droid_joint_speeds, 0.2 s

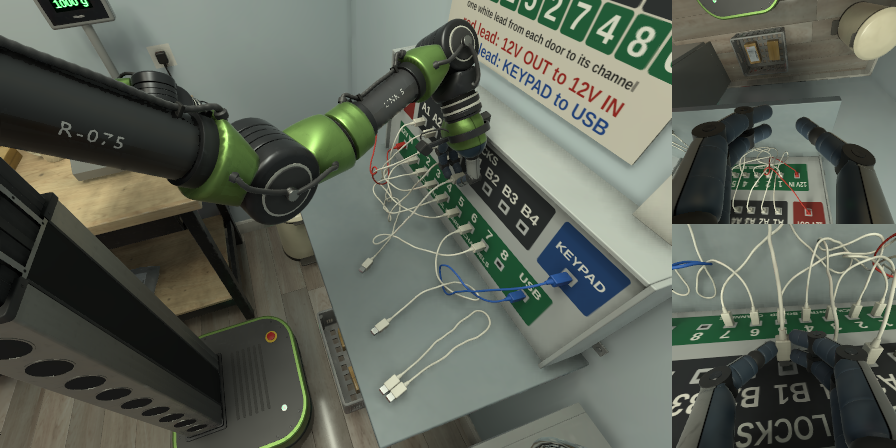R joints -24 37 65 -38 -102 -73, 679 -29 216, 20 8 -98, -7 99 7, 11, tips 0 -15 145, 12 14 146, -12 13 146. L joints -10 -51 139 -42 -71 -76, 252 260 164, 37 -8 -93, 21 98 0, 24, tips 0 21 146, 12 -20 146, -12 -20 146. Torso joints 822. Base. Camera 319 -429 657, 16 63 -76, 95 -30 -5

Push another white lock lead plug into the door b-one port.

[0.00, -0.01, 0.02, 0.00, -0.01, 0.00, 1.00, 0.000, 0.000, 0.000, 0.000, 0.000, 0.000, 0.000, 0.000, 0.000, -0.01, -0.01, 0.00, 0.00, 0.00, 0.01, 0.81, 0.000, 0.000, 0.000, 0.000, 0.000, 0.000, 0.000, 0.000, 0.000, 0.000, 0.000, 0.000, 0.00]
